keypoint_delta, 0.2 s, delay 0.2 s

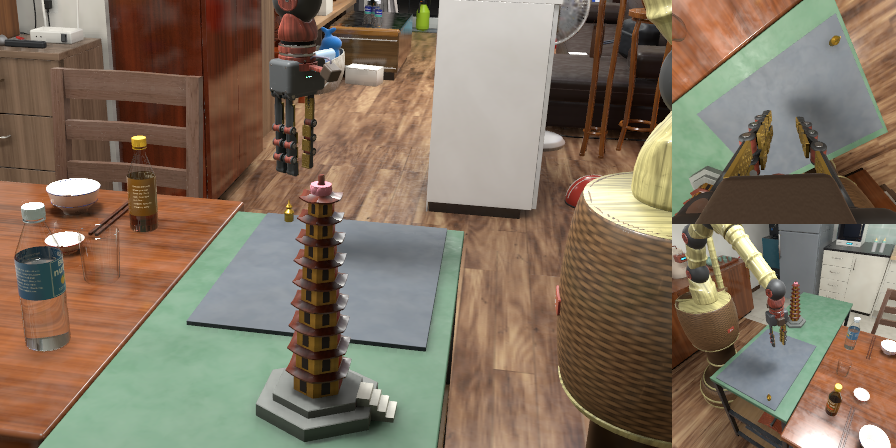R -58 445 1445, 1 100 -2, 66 1 75, 38. Base. Camera 649, 1 37 93, 100 -2 0

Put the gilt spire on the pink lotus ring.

R491539590498500502498499502 B500500500
